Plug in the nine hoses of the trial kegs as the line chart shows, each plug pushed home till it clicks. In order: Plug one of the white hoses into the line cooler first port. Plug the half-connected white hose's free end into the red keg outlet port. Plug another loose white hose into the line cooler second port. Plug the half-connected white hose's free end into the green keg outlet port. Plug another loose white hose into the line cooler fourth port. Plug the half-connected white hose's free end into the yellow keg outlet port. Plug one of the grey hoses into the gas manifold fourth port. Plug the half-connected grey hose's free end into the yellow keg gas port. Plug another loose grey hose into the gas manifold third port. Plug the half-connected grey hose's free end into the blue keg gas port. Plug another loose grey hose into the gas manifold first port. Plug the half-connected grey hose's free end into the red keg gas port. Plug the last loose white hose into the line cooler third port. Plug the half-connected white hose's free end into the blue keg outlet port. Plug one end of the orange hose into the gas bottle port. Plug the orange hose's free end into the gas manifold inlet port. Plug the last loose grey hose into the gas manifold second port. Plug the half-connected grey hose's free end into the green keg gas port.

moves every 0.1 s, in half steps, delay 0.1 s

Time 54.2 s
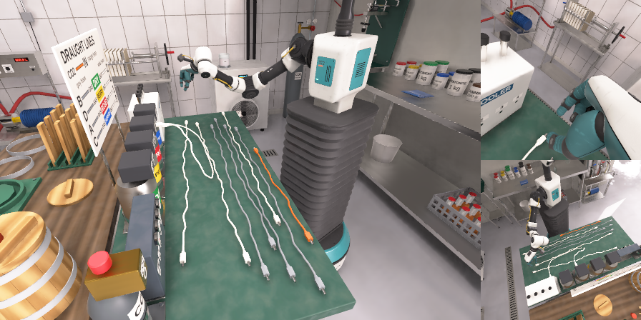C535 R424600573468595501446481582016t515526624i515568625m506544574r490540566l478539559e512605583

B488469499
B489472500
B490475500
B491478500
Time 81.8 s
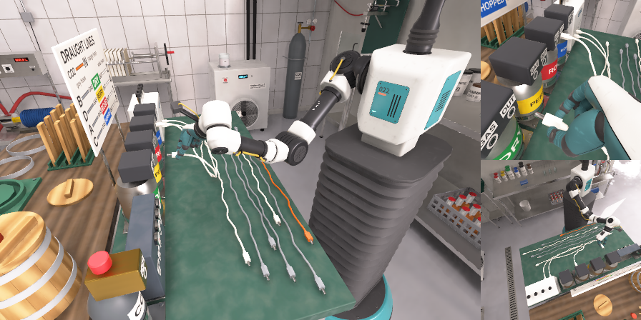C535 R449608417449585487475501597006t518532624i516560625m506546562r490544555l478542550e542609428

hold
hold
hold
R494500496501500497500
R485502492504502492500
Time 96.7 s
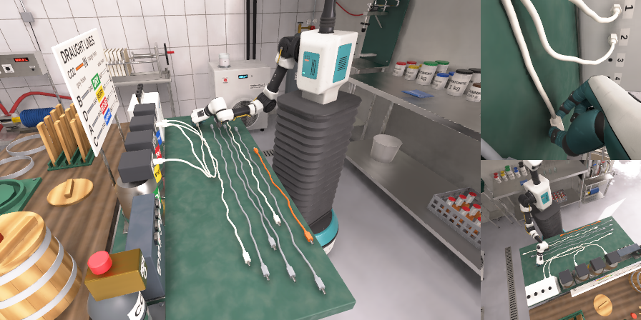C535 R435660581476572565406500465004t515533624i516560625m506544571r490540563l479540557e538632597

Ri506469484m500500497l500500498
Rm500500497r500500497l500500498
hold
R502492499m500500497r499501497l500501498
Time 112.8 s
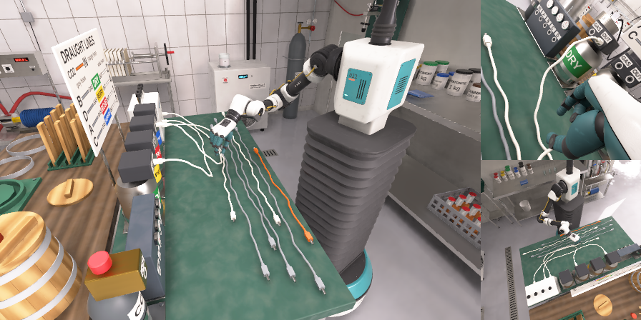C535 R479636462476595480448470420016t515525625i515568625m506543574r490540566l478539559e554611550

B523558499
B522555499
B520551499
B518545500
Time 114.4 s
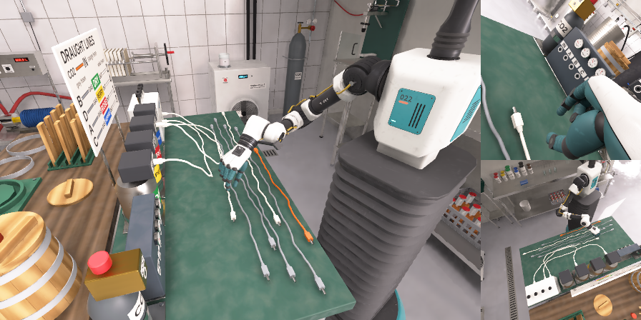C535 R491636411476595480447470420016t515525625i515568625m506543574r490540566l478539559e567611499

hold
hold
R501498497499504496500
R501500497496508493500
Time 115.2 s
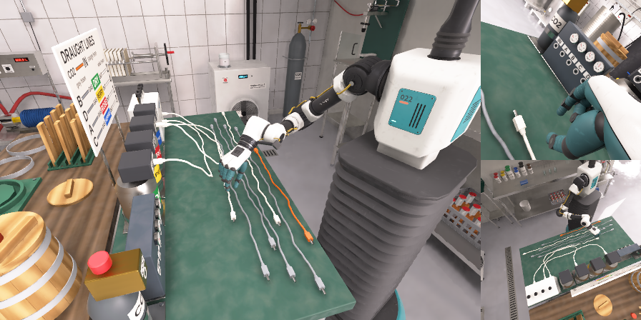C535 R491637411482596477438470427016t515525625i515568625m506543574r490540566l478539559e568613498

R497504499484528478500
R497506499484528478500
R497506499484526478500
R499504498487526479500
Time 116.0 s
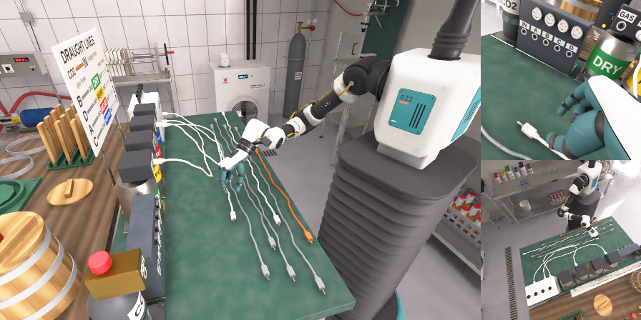C535 R491640410501591460409484463016t515525625i515568625m506543574r490540566l478539559e570616494

R499506498487526479500
R499506498488524481500
R499504498491518486500
R502500499495510491500
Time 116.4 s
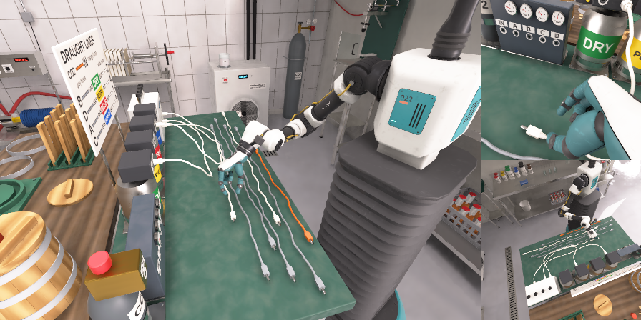C535 R491642410506586450402496482016t515525625i515568625m506543574r490540566l478539559e571618492

R502498499496504495500
hold
hold
R501498497
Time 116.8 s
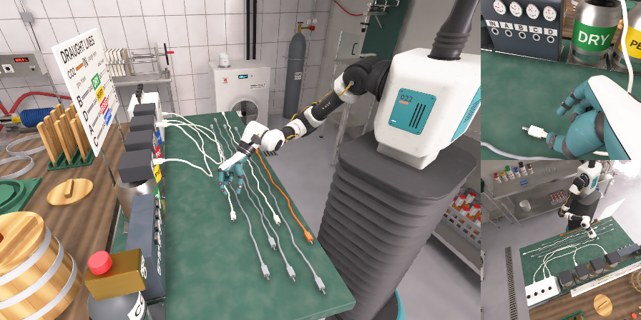C535 R491642410507585447401500486016t515525625i515568625m506543574r490540566l478539559e571618493

R501500496
R501508489
R503518482
R504534473
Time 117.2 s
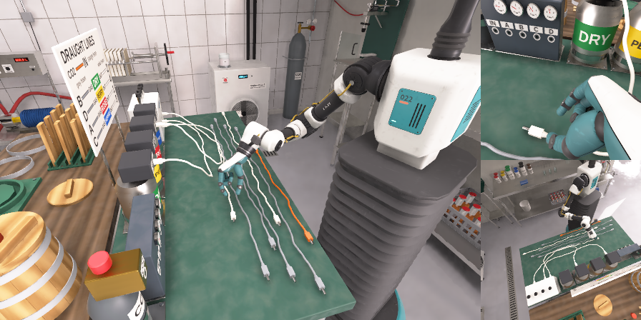C535 R491643410507585447401500486016t515525625i515568625m506543574r490540566l478539559e572619491

R504546467503498501500
R503550465
R503544472
R503536484500500500500
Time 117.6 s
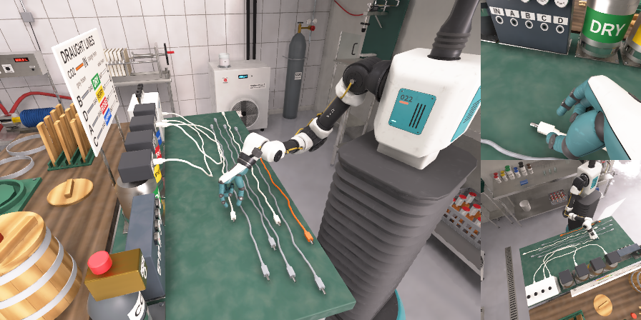C535 R491652404508585448401500485016t515525625i515568625m506543574r490540566l478539559e577629477

R502530493
R501520497
R501510497
R502502499
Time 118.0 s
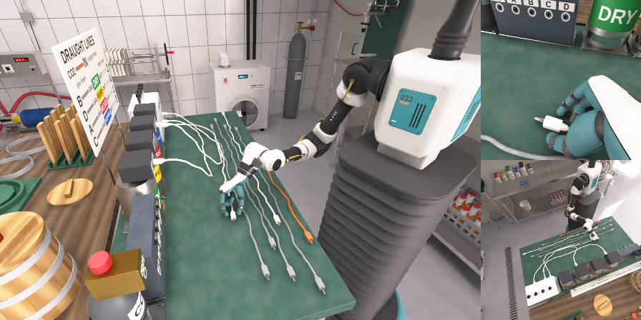C535 R492659402508585448401500485016t515525625i515568625m506543574r490540566l478539559e580631472

hold
Rt500506500i500495500
hold
Rt499506500i500495500
Rt499506499i500495500
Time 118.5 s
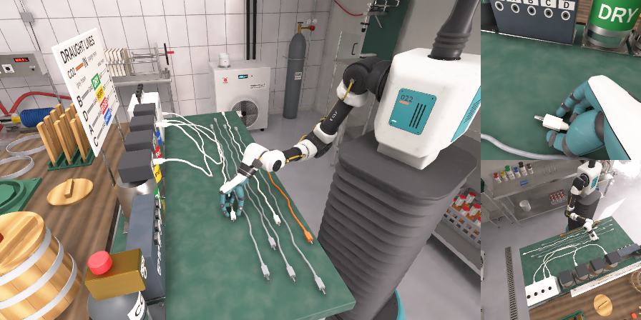C535 R492659402508585448401500485010t516529625i515565625m506543574r490540566l478539559e580631472

Rt499506499i500495500
Rt499502499i500499499
Rt500513496i502487495m500500499r500500499l500500499
Rt503526490i505475489m500500497r500500497l500500497
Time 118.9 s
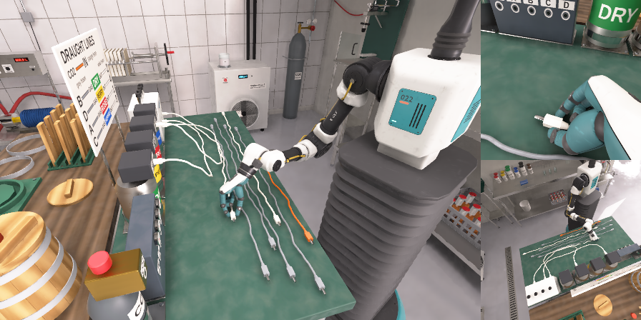C535 R492659402508585448401500485006t516532625i515562626m506544574r490540566l478539559e580631472

Rt503530487i505472487l501500497
Rt502522492i504480492m500500497r500500497
Rt501515495i502486495m500500497r500500497l501501498
Rm500500497l501501498
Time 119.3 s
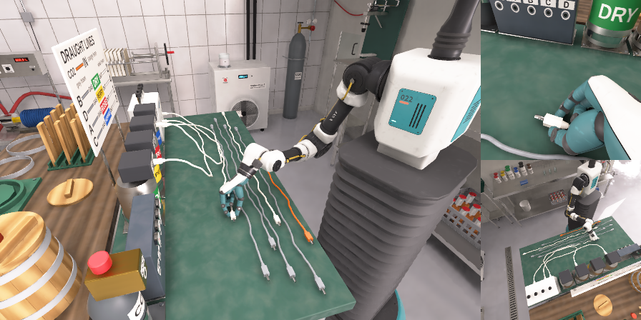C535 R492660402508585448401500485004t516534624i517561625m506544571r490540563l479539556e580631472

Ri501485495m500500497r500500497l500500498
Rm500500497r500500497l500500498
R501496497
R501488497m500500497r500501498l500501498
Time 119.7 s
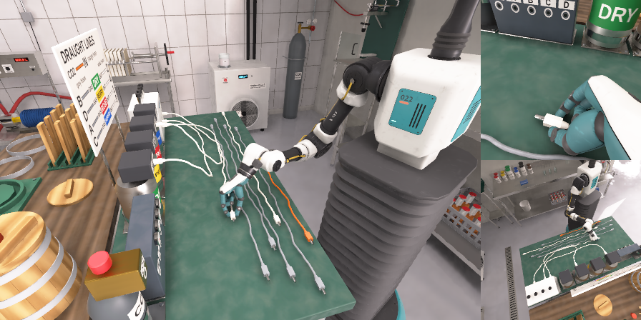C535 R492659402508585448401500485004t516534624i515562625m506544567r490540559l479540554e580631472

R499476498
R499460503500502500500m500500497r500501498l500501498
R496446506500506500500
R492438513500512500500
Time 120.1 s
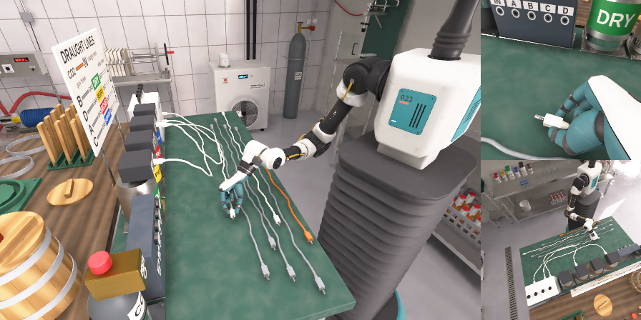C535 R491655402508585448401500486004t516534624i515562625m506544564r490541557l479541552e579631474

R483436520500520500500m500501499r499502499
R478440528500528500500
R471442535500534500500
R469442540500536500500
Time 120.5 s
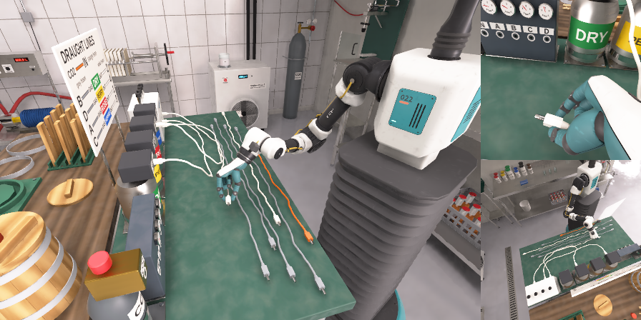C535 R488643406500585447400500499005t516534624i515562625m506545563r490542556l478542551e574628478

R467442540501538502500r500501500
R467444540501538502500t502514495
R467446540500538500500t502518494i503481493
R465444541500538500500t502516494i503483494
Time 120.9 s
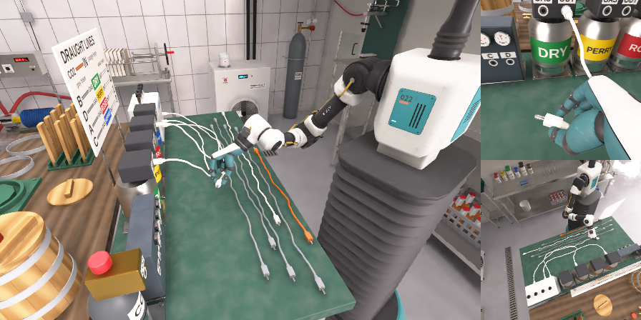C535 R480632415486585449403500526005t516534624i515562625m506545563r490543556l478542551e568624480

R465446543502540499500t501514495i502485495
R465448543502540499500t502516494i503483494
R465450541500540500500t502520493i504480492
R462452544500538500500t502523491i504477490
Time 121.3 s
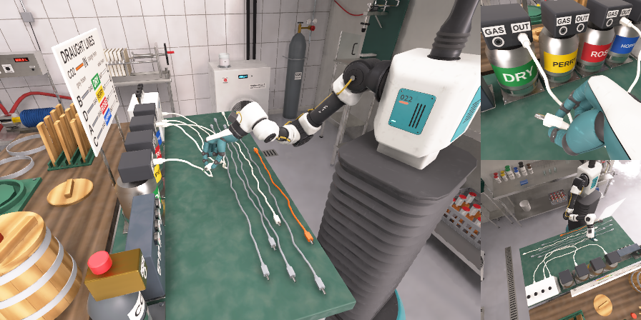C535 R472621424473585455415500552005t516534624i515561625m506545563r490543556l478542551e560621478

R462456544502538499500t502526489i504474488
R460456546502540499500t501519493i503481493r500500499
R460458546501540502500t501516494i503484494
R458460547501538502500t502519493i503480492
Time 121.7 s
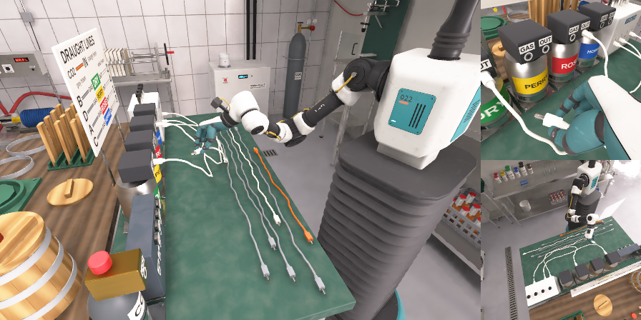C535 R463612434461585464432501574004t516534624i517561625m506545562r490543556l478542551e552618472

R458464547502538499500t502523491i504477490
R458466547502538499500t502521492i503478491
R459470543500536500500t502523491i502477490
R459482536501530502500t503526489i503474488
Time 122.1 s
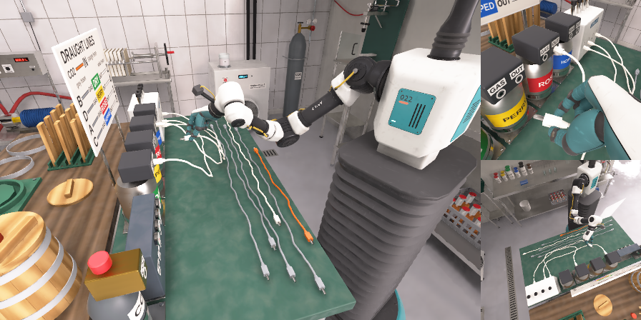C535 R453605445453585476455500589004t516534624i518561625m506545562r490543555l478542551e543614465

R461494527501524502500t503525490i502475489
R463510516501518502500t503519493i501480492
R466518507500512500500t502514495i502486495
R475520502502506499500t502516495i501484494
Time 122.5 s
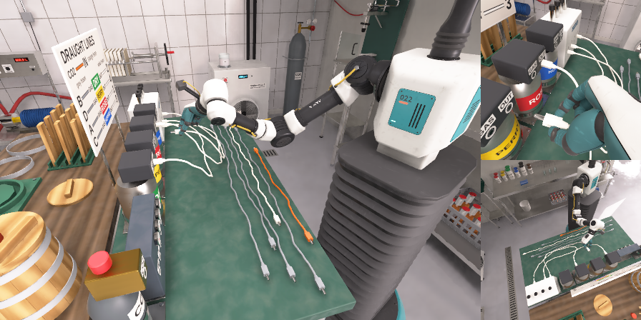C535 R444604451449585485472501596004t516534624i517561625m506545562r490543555l478542551e537610458

R487514498t502515495i502485495
R497506499501502502500
R502498499
hold
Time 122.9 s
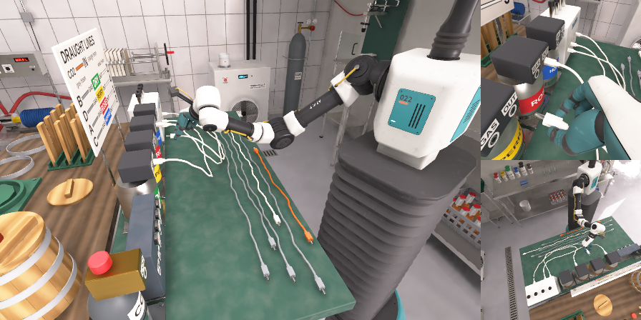C535 R440608451449585487475500597005t517533624i516561625m506545562r490543555l478542551e536609455

hold
R502496499
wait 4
R495498497501500496500
R484502495503502491500
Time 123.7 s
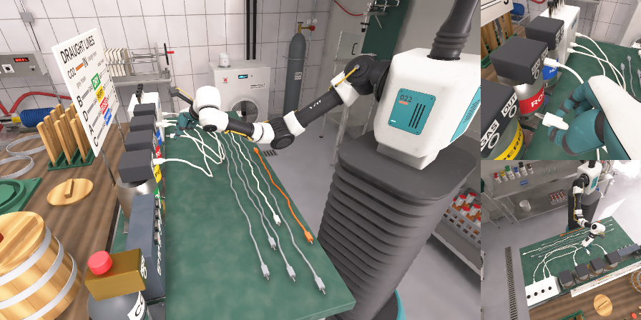C535 R440608451448585487475500597005t517534624i516561625m506545562r490543555l478541551e536609455

R472506490504502486500
R464508486503502484500
R467504490503502489500
R474498492t501519494i502481493
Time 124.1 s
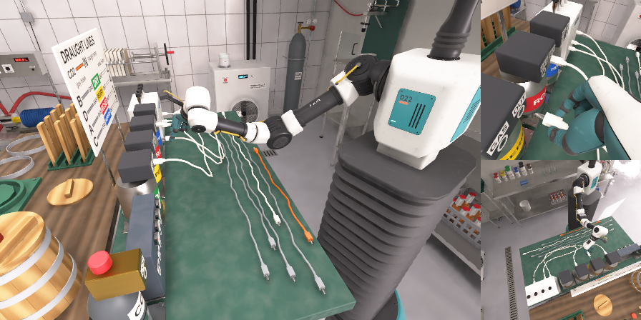C535 R434610450456589489477500597005t517534624i516561625m506545562r490543555l478542551e532604447

R482496495t501517494i502482493
R486494494t501515495i503484494
R487496494501502502500
R487496494500504500500
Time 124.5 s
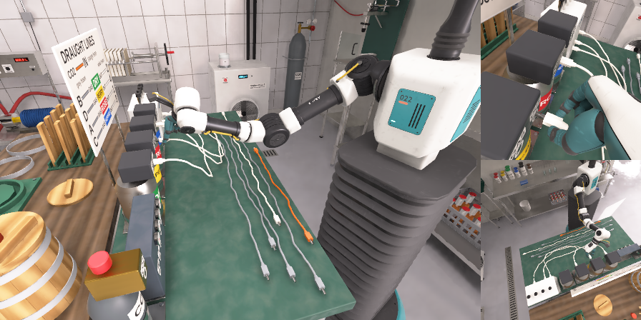C535 R429611449458590490477500597005t517534624i515561625m506545562r490543555l478542551e528599442

R486494496500508500500t502517494i502482493
R486494494501508502500t503520493i503479492
R487496492501508502500t504524491i504476490
R485496492501508502500t506527489i505473488
